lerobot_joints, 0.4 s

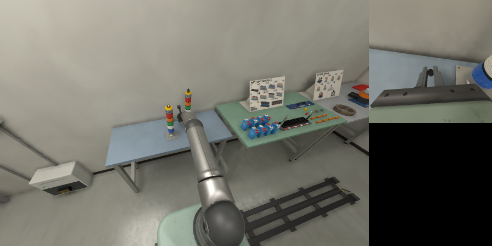R joints 5 83 -3 43 77 19 93, 895 -34 809, 74 21 -64, 26 -96 -1, 14. Torso joints 575. Base. Camera 12 128 1590, 70 -20 -69, -27 -96 0
{"j1.pos": 5.3, "j2.pos": 83.0, "j3.pos": -3.5, "j4.pos": 43.2, "j5.pos": 76.6, "j6.pos": 19.1, "j7.pos": 93.4, "grip.pos": 13, "t1.pos": 574.7, "forward.pos": 0.0, "left.pos": 0.0, "turn_left.pos": 0.0}

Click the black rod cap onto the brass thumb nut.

{"j1.pos": 5.0, "j2.pos": 71.2, "j3.pos": -5.0, "j4.pos": 55.4, "j5.pos": 78.0, "j6.pos": 22.5, "j7.pos": 90.8, "grip.pos": 7, "t1.pos": 573.8, "forward.pos": 0.0, "left.pos": 0.2, "turn_left.pos": 0.0}
